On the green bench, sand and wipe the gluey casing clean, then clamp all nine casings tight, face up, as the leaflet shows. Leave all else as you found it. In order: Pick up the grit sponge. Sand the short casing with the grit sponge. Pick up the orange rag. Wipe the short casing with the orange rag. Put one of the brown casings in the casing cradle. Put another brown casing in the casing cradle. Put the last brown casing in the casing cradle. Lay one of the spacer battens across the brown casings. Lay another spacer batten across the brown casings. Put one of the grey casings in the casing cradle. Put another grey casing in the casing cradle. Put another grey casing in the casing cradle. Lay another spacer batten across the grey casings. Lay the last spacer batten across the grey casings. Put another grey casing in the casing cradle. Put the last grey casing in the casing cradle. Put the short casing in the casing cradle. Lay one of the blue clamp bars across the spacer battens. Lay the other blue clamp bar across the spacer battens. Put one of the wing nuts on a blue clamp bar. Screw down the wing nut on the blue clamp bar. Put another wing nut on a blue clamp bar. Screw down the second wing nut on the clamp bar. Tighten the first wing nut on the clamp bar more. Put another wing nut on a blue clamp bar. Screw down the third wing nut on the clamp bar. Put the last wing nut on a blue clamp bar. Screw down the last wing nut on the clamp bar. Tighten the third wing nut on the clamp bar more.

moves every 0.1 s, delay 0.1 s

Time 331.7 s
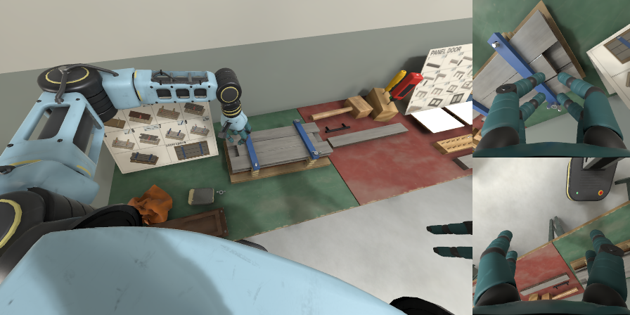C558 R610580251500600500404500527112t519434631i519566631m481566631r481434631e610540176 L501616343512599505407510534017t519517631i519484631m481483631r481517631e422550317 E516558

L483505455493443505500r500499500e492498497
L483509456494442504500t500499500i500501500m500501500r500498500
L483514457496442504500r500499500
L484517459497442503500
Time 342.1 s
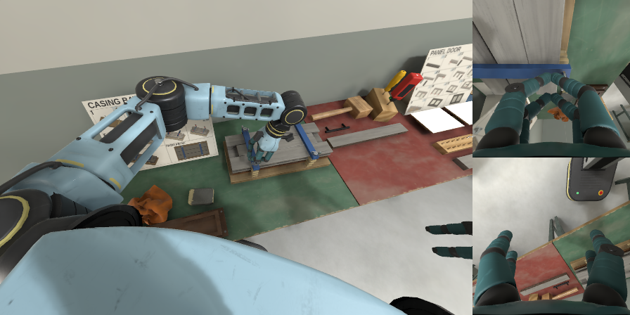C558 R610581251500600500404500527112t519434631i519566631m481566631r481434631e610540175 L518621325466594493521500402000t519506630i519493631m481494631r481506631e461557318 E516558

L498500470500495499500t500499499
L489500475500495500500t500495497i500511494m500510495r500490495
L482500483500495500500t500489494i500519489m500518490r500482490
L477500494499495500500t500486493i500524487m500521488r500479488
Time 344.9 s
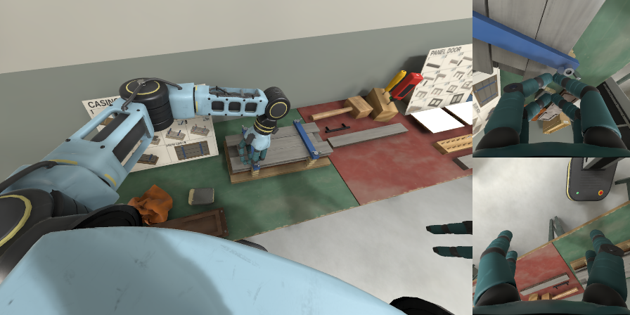C558 R610581251500600500404500527112t519434631i519566631m481566631r481434631e610540176 L511621324473594479561499421000t518509630i519494629m481493630r481507630e452558320 E516558

L525500488501495500500i500518490r500481489
L522500479500495500500t501494497i500512494m500512494r500489494
L515500473500495500500t500507502i500494502m500495502r500505502
L505500471500495499500t500504502i500496502m500497502r500503502e500500500
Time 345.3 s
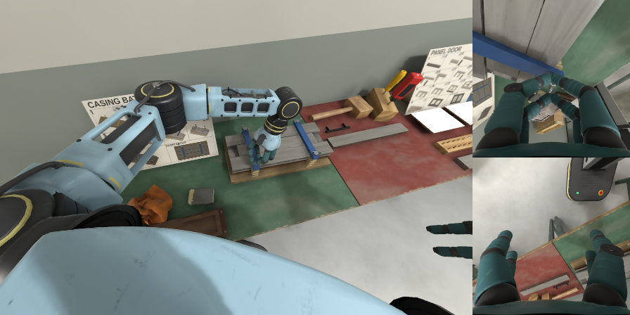C558 R610581251500600500404500527112t519434631i519566631m481566631r481434631e610540175 L519621322474594477566500425000t518505629i519495629m481494629r481505629e460559318 E516558

L494500475500494499500t500504502
L484500482500494499500t500501501i500495501m500500501r500500501
L477500491500495500500t500499500i500497500m500502500r500498500
L473500501500495500500t500497500i500497500
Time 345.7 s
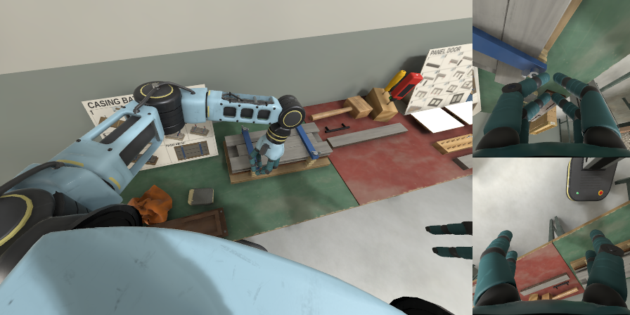C558 R610581251500600500404500527112t519434631i519566631m481566631r481434631e609540175 L520621314476594476570500429004t518510631i519491631m481491631r481508631e457560319 E516558

L473500511499495500500t500500499i500499500m500501499r500499499
L476501520499494501500t500495497i500506498m500510495r500490495
L483501525499494501500t500490494i500513494m500518490r500482490
L494501526500494500500t500487493i500516491m500521488r500479488
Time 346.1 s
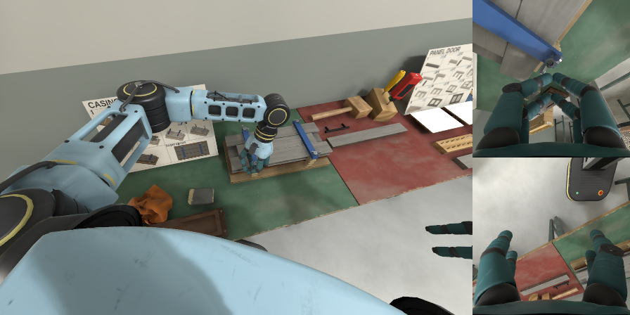C558 R610581251500600500404500527112t519434631i519566631m481566631r481434631e610540176 L512621316478594475574500433000t518509630i519494628m481493631r481507631e448560320 E516558

L506500521500495500500t500491496i500511494m500517491r500483491
L516499513501495500500t500490496i500512494m500519490r500481490
L522500504501495500500t500490495i500513493m500520489r500480489
L525500495t501489495i500514493
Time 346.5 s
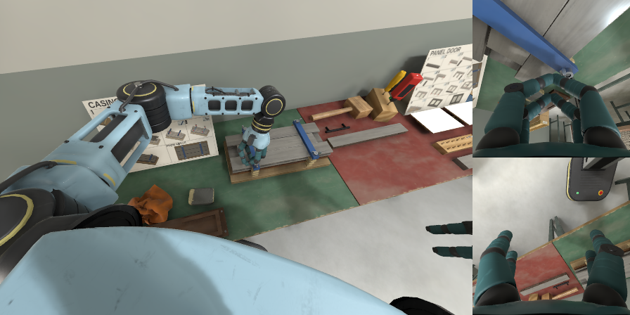C558 R610581251500600500404500527112t519434631i519566631m481566631r481434631e610540176 L512621324479594473579500438000t518506629i519497627m481495630r481505630e450560320 E516558

L523501490i500515492
L515500490500500500500
hold
Lt500491495i500513492m500518490r500482490
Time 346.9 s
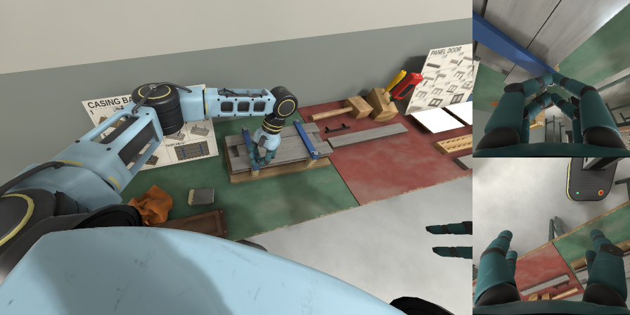C558 R610581251500600500404500527112t519434631i519566631m481566631r481434631e610540175 L520622322480594473581500441000t519506629i519496628m481495630r481505630e457560318 E516558

Lt500497499i500504498m500508496r500492496
Lt500502500i500497501m500501499r500499499
hold
Lt500501500
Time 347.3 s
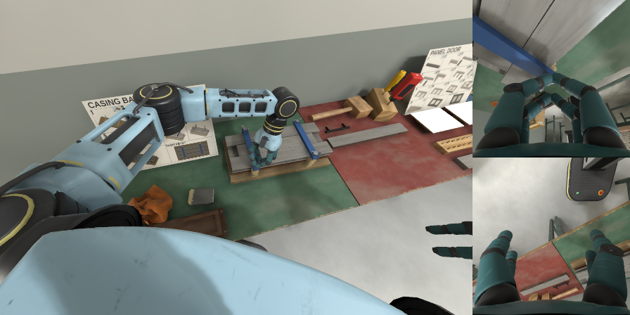C558 R610581251500600500404500527112t519434631i519566631m481566631r481434631e610540175 L520622321480594473581500441000t519508630i519495629m481494630r481506630e458560319 E516558

L497501499505500496500t500498499i500502499m500505497r500495497
L495502499510500492500t500487493i500518489m500521487r500480487
L494503499515500489500t500478487i500531477m500533475r500467475e473493505
L493503499516500488500t500477485i500531475m500534472r500466472
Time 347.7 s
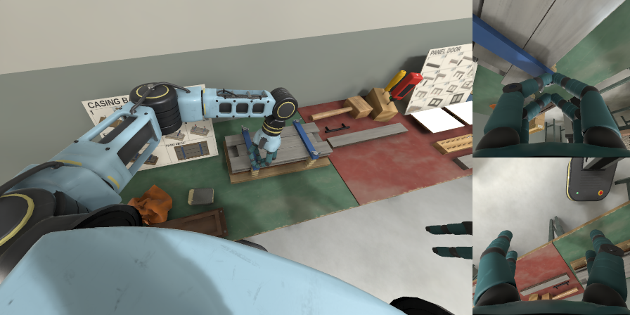C558 R610581251500600500404500527112t519434631i519566631m481566631r481434631e609540175 L520622321483596477580500441000t519507629i519495628m481494629r481506629e454560319 E516558

L494503499515500488500t500484491i500523484m500526481r500474481
L494503498513501489500t499491495i500515491m500518488r500482488
L496502499509518492500t499493496i500512493m500515491r500485491
L497501499504540495500t500482490i500525482m500528480r500471479
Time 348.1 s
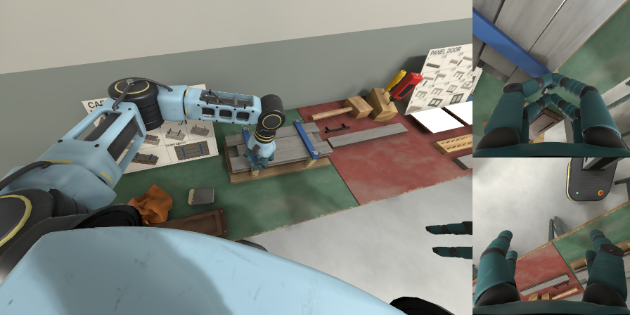C558 R610581251500600500404500527112t519434631i519566631m481566631r481434631e610540176 L519623322497600496580500440000t519506628i519496627m481495628r481505629e445558320 E516558

L498500500501558498500t500477485i500531474m500535471r500465471e499494501
L499500500500566500500i500532475m500535472
L499500500500568500500r500464471
L499500500500568500500t500477486
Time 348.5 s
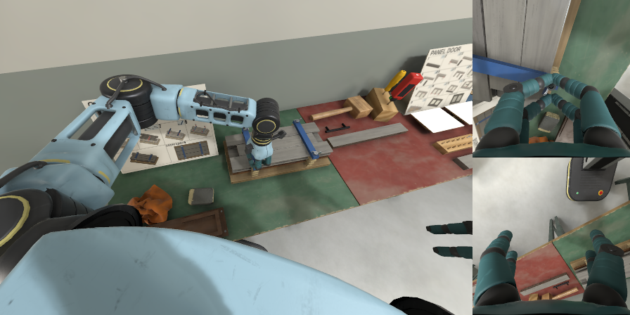C558 R610580251500600500404500527112t519434631i519566631m481566631r481434631e610540176 L519623322500600500535500406000t519506628i519496627m481496628r481505629e443556321 E516558

L499500500500568500500e500497500
L499500500500568500500m500535472
L499500500500568500500e500495500
L499500499500568500500i500533475r500463471
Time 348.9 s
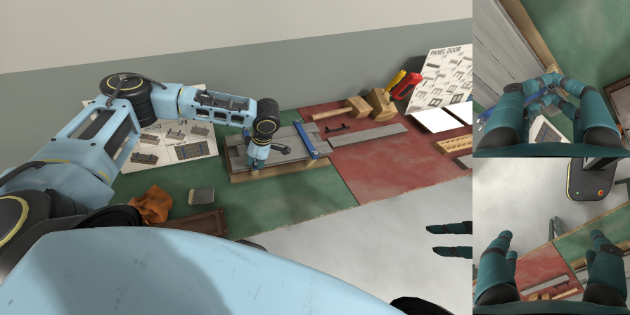C558 R610581251500600500404500527112t519434631i519566631m481566631r481434631e610540176 L519624322500600500456500410000t519506628i519496627m481496628r481505629e443556321 E516558

L499500499500568500500
L499500499500568500500e502494501
L499500500500568500500i500533474m500536471
L499500500500568500500
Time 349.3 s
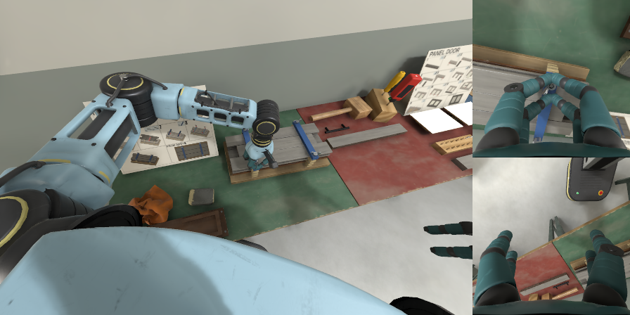C558 R610582251500600500404500527112t519434631i519566631m481566631r481434631e610540176 L519624322500600500404500471000t519506628i519496628m481496629r481505629e443555321 E516558

L499500500500568500500
L499500500500568500500t499476485e500498500
L499500500500568500500
L499500500500568500500e502496500
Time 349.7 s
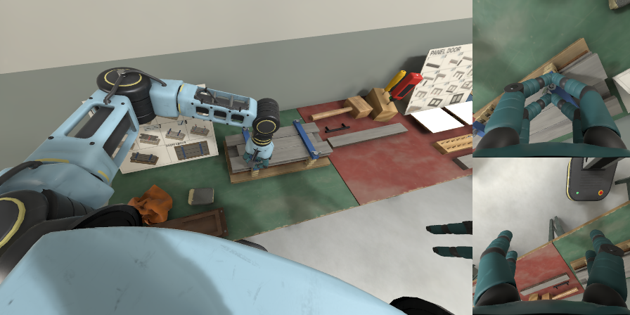C558 R610581251500600500404500527112t519434631i519566631m481566631r481434631e610540176 L519624322500600500413500550000t519506628i519496628m481496629r481505629e443554321 E516558

L499500500500568500500r500463470
L499500500500568500500
L499500499501569500500e501497500
Re501503501 L499500499501569500500
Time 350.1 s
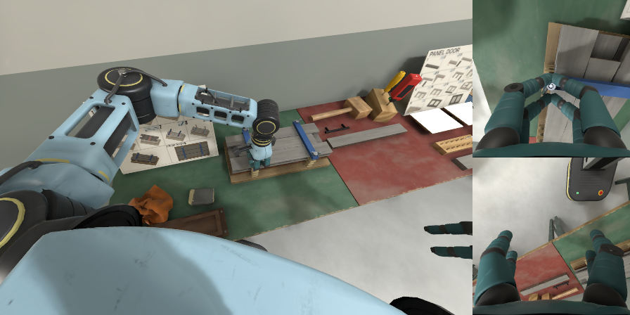C558 R610582251500600500404500527112t519434631i519566631m481566631r481434631e610540176 L519624322500600500477500597000t519505628i519496628m481496629r481505629e444553321 E516558

L499500499500568500500e502495500
Re501503502 L499500499500566500500
L499500500500550500500
L499500499500528499500
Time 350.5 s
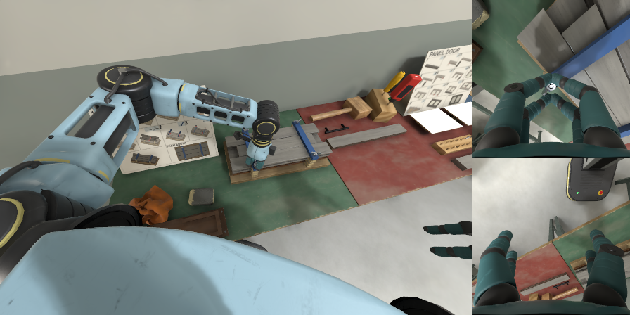C558 R610582251500600500404500527112t519434631i519566631m481566631r481434631e610540175 L518625322500600500555500584000t518505628i519496628m481496629r481505630e444553321 E516558

hold
Lt500480488i500529479m500532476r500467476
Lt500485493i500522487m500525484r500474484
Lt500490496i500514492m500518490r500482490
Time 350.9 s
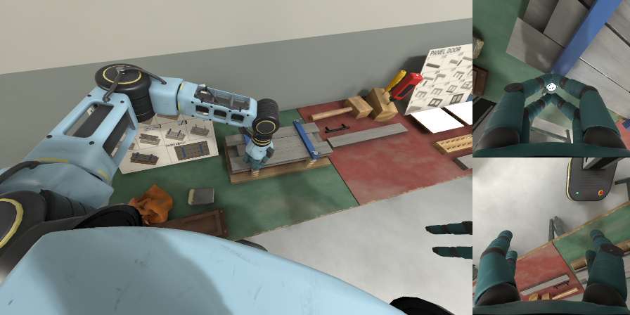C558 R610581251500600500404500527112t519434631i519566631m481566631r481434631e610540176 L519624322500600500573500568000t519506628i519496628m481496629r481505630e444552321 E516558

L499497500500494500500t500492497i500513494m500516492r500483492e501496500
L499492500500483500500t500496499i500506498m500508497r500491496
L499488500500468500500t500502501i500498501m500499500r500501500
L499485499500455500500t500504502i500495502m500495501r500505501
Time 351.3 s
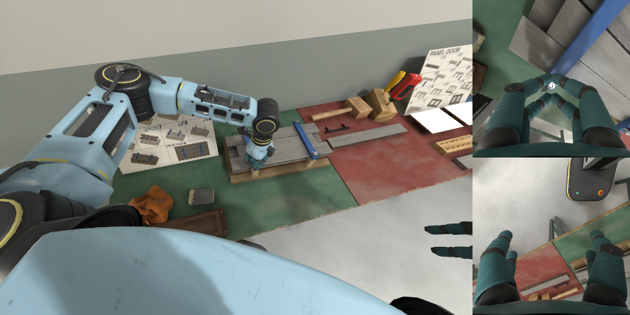C558 R610582251500600500404500527112t519434631i519566631m481566631r481434631e610540175 L519623322500600500565500576000t519507630i519495629m481494630r481506630e444552321 E516558

L499487499500445500500t500497501i500501502m500502501r500498501e500493501
L499492499500437500500
L499496499500433500500t500499500i500501500m500501500r500498500
L499498499499430500500t500491496i500513494m500514494r500486494
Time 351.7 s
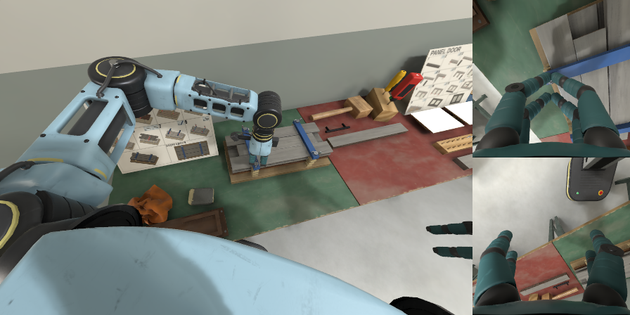C558 R610580251500600500404500527112t519434631i519566631m481566631r481434631e610540176 L519618322500600500504500600000t519506632i519493632m481493632r481507632e443549321 E516558

L498500500499430500500t500495498i500507497m500507497r500492497e501501500
L498500500499429500500t500492497i500511495m500511495r500489495
L499500500500429500500t500496499i500506498m500506498r500494498
L499500499500429500500r500494497
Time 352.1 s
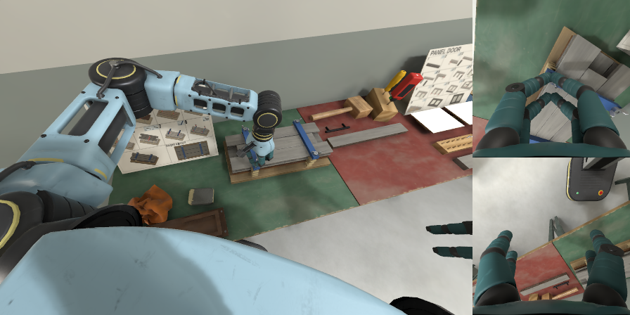C558 R610581251500600500404500527112t519434631i519566631m481566631r481434631e610540176 L519618322500600500428500570000t519505631i519494631m481494631r481506632e443549321 E516558

L499499499500430500500t500497498i500505497e501501500
L499499499500430500500t500497498i500505497m500505497r500495497
L499499499500430500500r500494497
L499500499500429500500e500501500
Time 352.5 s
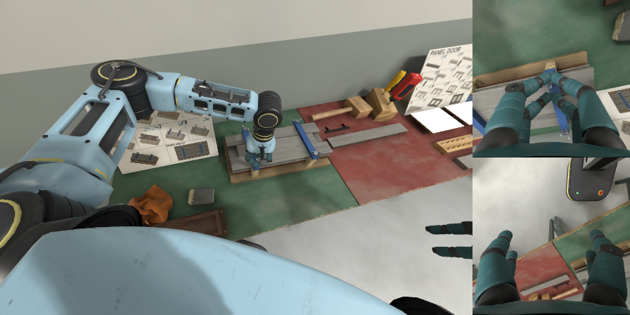C558 R610581251500600500404500527112t519434631i519566631m481566631r481434631e610540176 L519618322500600500400500493000t519506631i519493631m481494631r481506631e443550321 E516558

L498500500500429499500
L498500500500429499500r500495498
L499500499500442499500i500505498e500500500
L499500499500465500500t500498499
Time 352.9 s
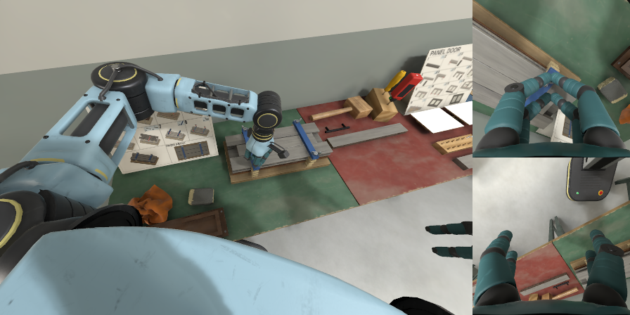C558 R610581251500600500404500527112t519434631i519566631m481566631r481434631e610540176 L518619322500600500439500420000t519506631i519493631m481494631r481506631e443551321 E516558

L499499499500485500500
hold
hold
hold
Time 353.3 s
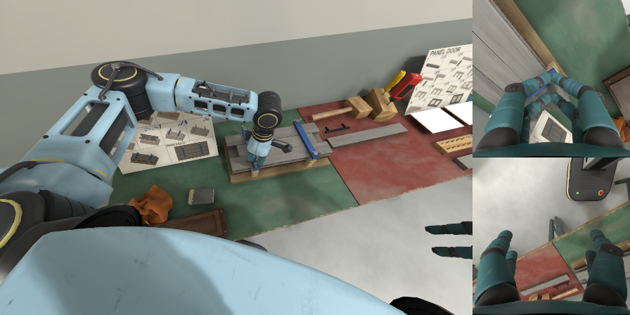C558 R610581251500600500404500527112t519434631i519566631m481566631r481434631e610540176 L519619322500600500458500409000t519506631i519493631m481494631r481506631e443551321 E516558

L499507499m500504498
L499515499r500496498
L499517499i500504498
L499513500500504500500
L499507500500521500500
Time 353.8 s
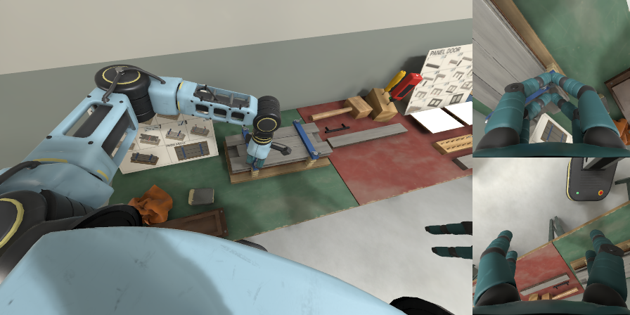C558 R610581251500600500404500527112t519434631i519566631m481566631r481434631e610540176 L519623322500600500458500409000t519506631i519493631m481493631r481506631e443553321 E516558

L499503499500540500500
L499500499500554499500r500496498
L499499499500559499500t500498499e500497500
L499499499500560499500
